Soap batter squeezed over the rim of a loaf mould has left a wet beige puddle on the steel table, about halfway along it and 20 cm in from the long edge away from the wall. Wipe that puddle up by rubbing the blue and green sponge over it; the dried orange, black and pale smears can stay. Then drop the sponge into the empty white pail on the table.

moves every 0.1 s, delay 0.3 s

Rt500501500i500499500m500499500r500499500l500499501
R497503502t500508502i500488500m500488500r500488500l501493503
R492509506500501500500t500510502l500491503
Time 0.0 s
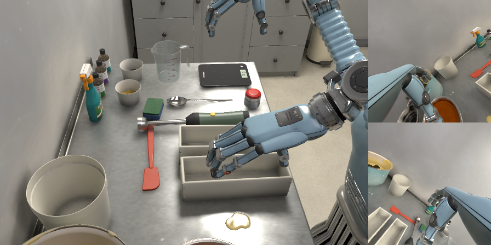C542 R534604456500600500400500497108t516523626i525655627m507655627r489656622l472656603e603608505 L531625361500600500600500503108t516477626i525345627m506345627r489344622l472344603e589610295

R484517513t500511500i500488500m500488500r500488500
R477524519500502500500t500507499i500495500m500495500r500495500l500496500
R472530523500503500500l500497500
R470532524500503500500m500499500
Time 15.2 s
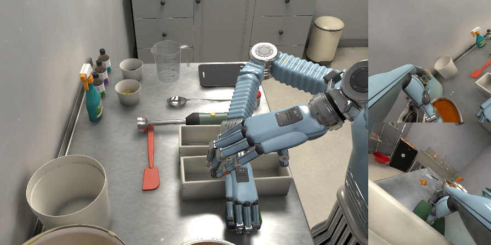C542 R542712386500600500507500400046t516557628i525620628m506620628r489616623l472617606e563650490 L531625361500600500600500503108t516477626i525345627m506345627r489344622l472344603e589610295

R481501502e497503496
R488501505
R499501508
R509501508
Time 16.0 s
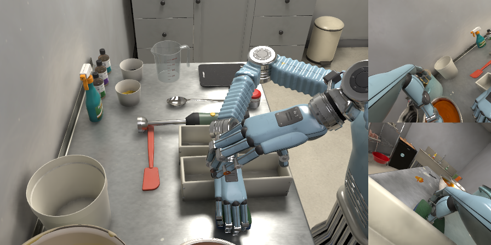C542 R537712387500600500507500400046t516557628i525620628m506620628r489616623l472617606e563652490 L531625361500600500600500503108t516477626i525345627m506345627r489344622l472344603e589610295

R503501492
R490501491
R480500493e492503489
R475501497
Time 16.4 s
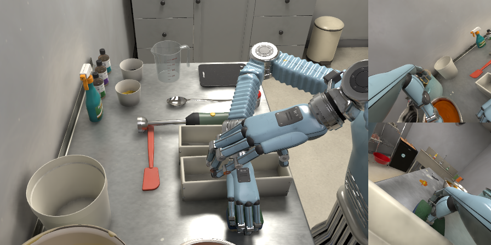C542 R543712385500600500507500400046t516557628i525620628m506620628r489616623l472617606e563650490 L531625361500600500600500503108t516477626i525345627m506345627r489344622l472344603e589610295

R477501503
R484501507
R492500505
Rt499503500
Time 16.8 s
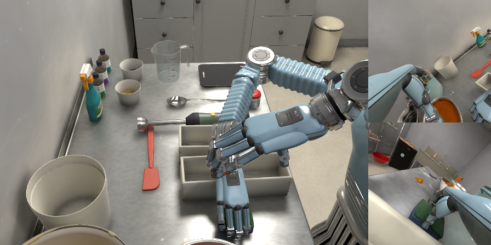C542 R534712384500600500507500400046t517557628i525620628m506620628r489616623l472617606e560653486 L531625360500600500600500503108t516477626i525345627m506345627r489344622l472344603e590610295

hold
hold
hold
hold
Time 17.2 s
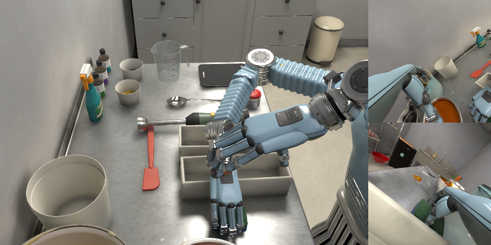C542 R532712385500600500507500400046t517557628i525620628m506620628r489616623l472617606e560653487 L531625361500600500600500503108t516477626i525345627m506345627r489344622l472344603e589610295

R506501504
R513501507
R522501507
R528501504
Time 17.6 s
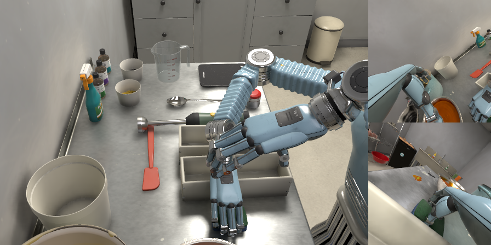C542 R533712386500600500507500400046t516557628i525620628m506620628r489616623l472617606e561653487 L531625360500600500600500503108t516477626i525345627m506345627r489344622l472344603e589610295

R525501499t500504500e504491505
R518501495
R504501491
R491501489
